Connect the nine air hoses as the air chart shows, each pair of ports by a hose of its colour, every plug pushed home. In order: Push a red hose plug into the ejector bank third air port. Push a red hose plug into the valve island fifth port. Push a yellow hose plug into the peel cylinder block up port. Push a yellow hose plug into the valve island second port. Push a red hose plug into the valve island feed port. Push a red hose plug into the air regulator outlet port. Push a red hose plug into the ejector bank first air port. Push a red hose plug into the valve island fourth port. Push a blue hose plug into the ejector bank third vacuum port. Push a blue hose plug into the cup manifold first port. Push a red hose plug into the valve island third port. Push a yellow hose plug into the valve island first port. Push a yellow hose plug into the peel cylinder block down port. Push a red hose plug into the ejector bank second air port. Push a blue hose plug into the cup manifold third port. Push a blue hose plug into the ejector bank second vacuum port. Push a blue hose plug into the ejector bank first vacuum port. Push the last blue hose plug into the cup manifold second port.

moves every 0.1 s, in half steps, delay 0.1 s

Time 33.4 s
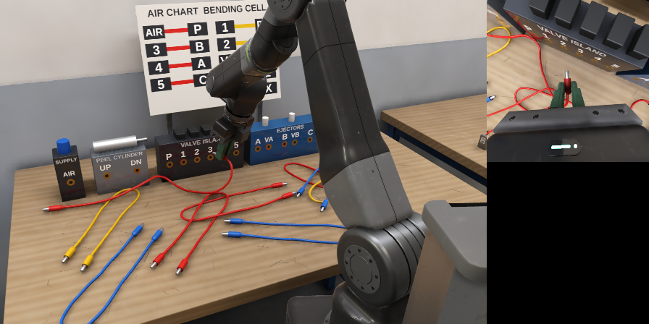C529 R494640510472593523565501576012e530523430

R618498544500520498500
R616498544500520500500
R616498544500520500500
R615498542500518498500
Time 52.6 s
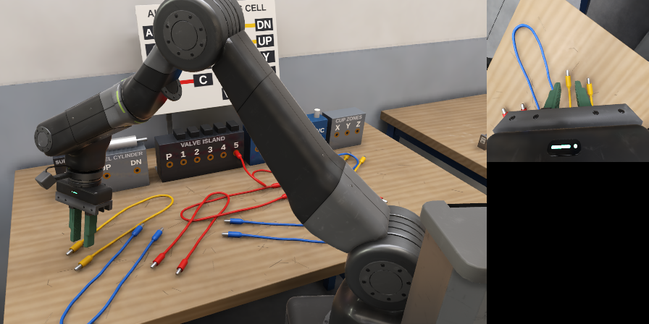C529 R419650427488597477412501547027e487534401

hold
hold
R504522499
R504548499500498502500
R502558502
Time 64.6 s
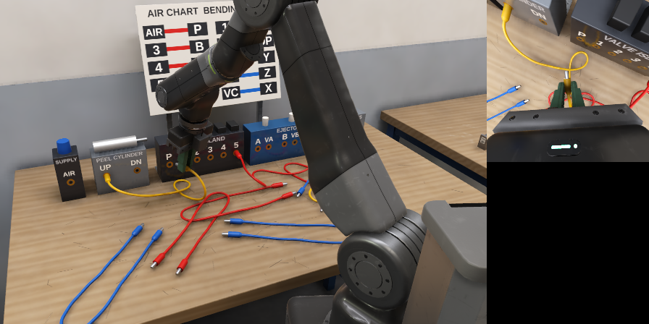C529 R472641498483597520576500565012e515524423

R544542584500568500500
R514544567502548498500
R494536544502522500500
R491518520502508500500
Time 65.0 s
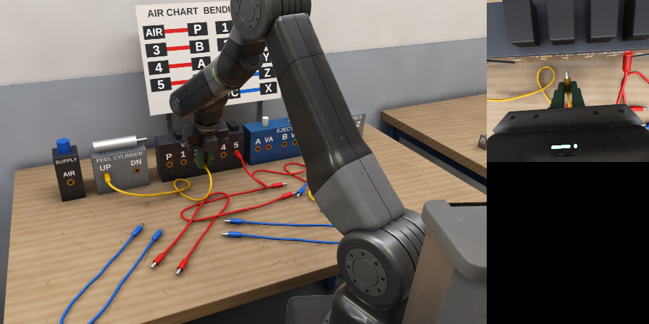C529 R475649511490597523592500540012e511533433

R499504506
hold
hold
R496500503
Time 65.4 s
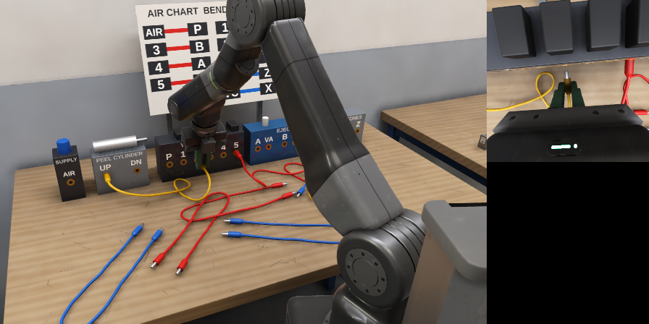C529 R474650512490597524592499539012e511534434

R493500507498502500500
R492498514
R493498518
R493498519
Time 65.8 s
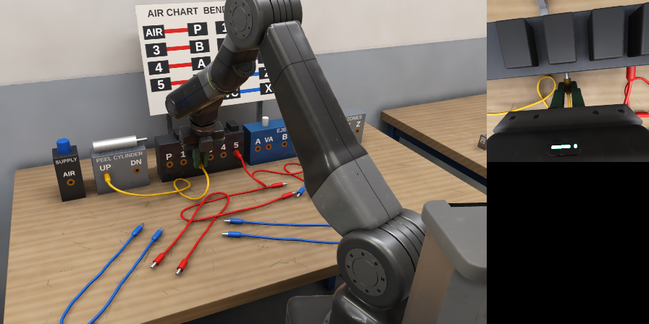C529 R473650514491597523593500538012e510536436

R491500520500498502500
R493500518
R493500516
R494500513
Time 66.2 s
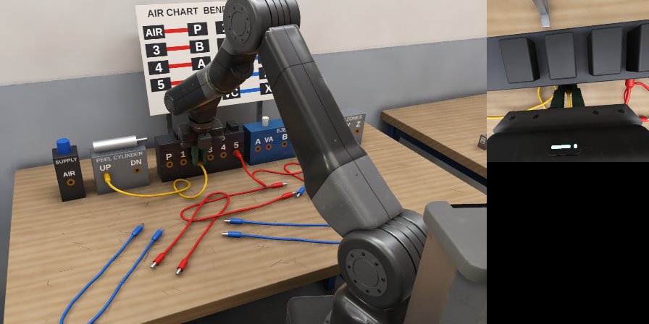C529 R472650517491597522592500538012e509538437

hold
R498500502
R501500496
hold
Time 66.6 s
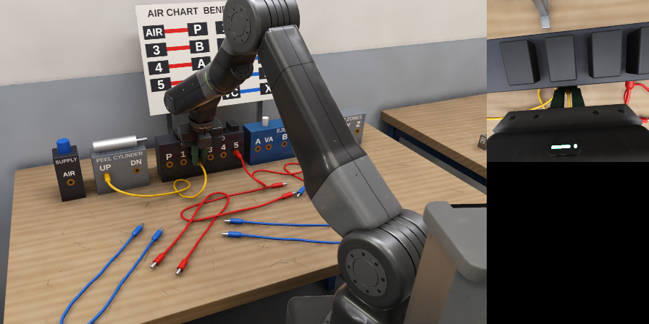C529 R472650517490597523592500538012e509538437

hold
R501498496
hold
R501498496500500500516
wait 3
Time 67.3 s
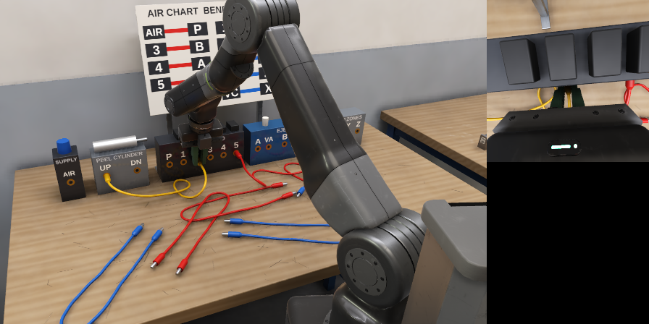C529 R472650517490597524592500538014e509537437

hold
hold
R504494497
R505474493500498500500
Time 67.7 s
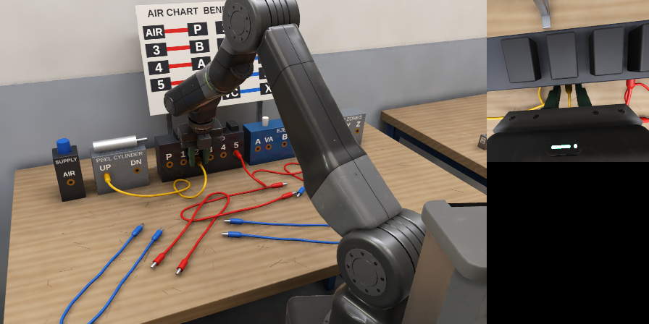C529 R472649517490597523592500539028e509537437

R507448482500490500500
R510424455500464500500
R513418426500436500500
R506444397500420502500
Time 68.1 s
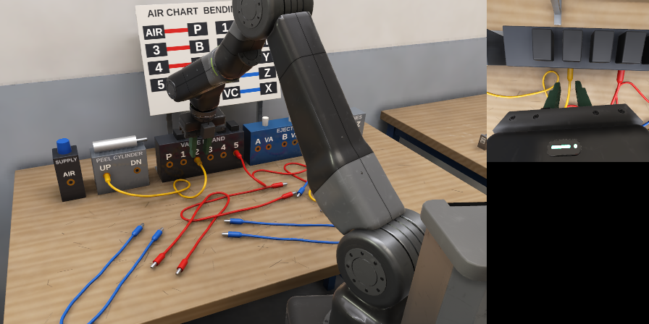C529 R473634505483597519574500567028e516526427

R498478374500414500500
R494496365500414500500
R494500363498416500500
R496500363498416500500
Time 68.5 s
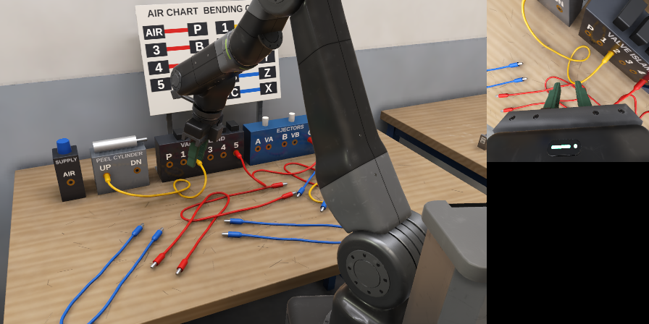C529 R472633476475597505519500598028e522517414

R496500363498416500500
R496502363498416500500
R497504362500416500500
R500504364500414500500
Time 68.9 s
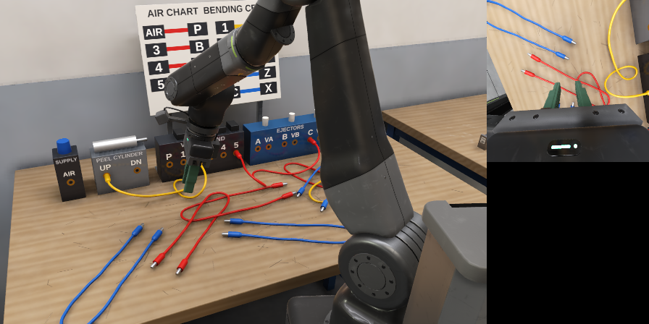C529 R471634446477597490457499590028e525512402

R499510368498414498500
R500536390498410498500
R503564418498410500500
R504570455498428500500
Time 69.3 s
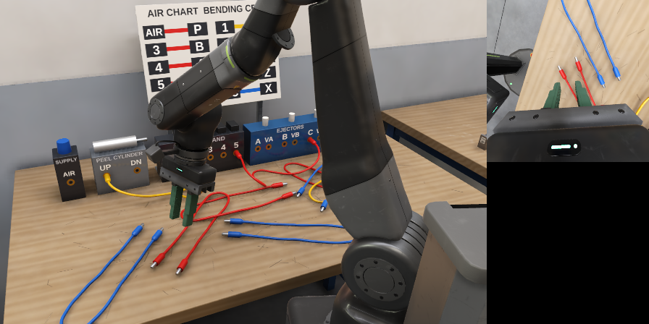C529 R471644425489597477411500545028e520513397

R503560483498452500500
R504532497498476500500
R504510499
hold
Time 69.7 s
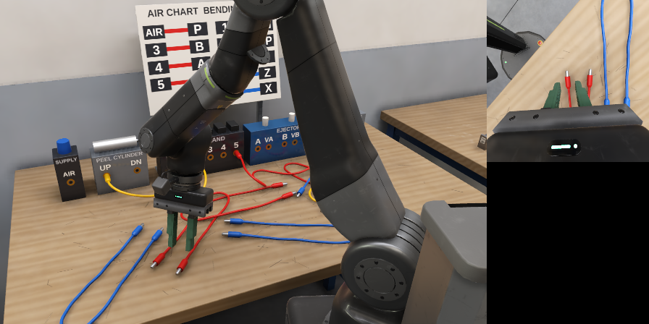C529 R471650424493596475405501530028e513517401

hold
R502522500
R502548502502498500500
R502556502
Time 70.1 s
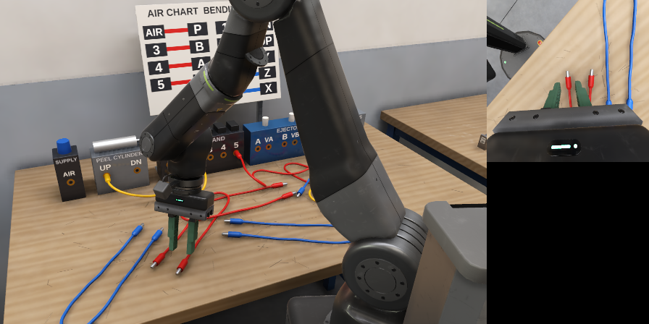C529 R471655425493597475405501530028e509519403

R502550500500498502472
R502530500
hold
R502498500
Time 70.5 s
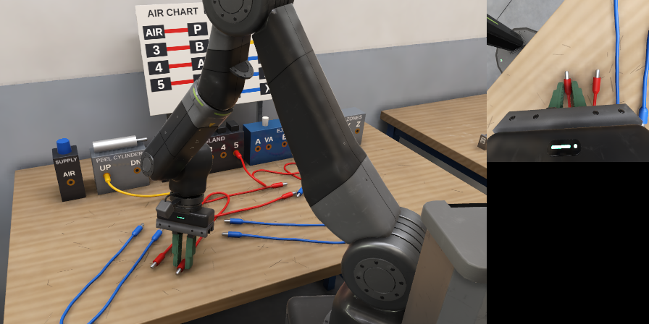C529 R471662425493597475404500529012e504523406

hold
R502496500
R502492500
R502474500502504500500
R500452500502514500500
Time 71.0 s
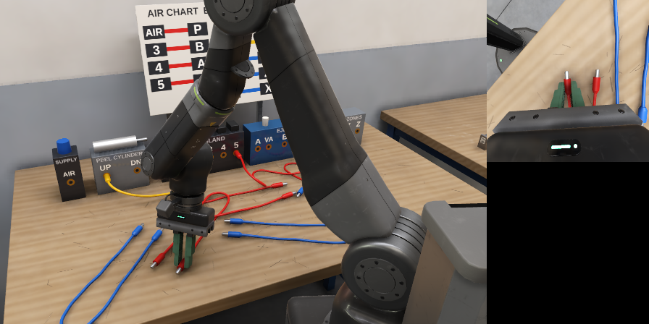C529 R471661425492597475404500530012e506521405

R499424504500538500500
R496408513500564500500
R491424542500580500500
R485454574498586500500
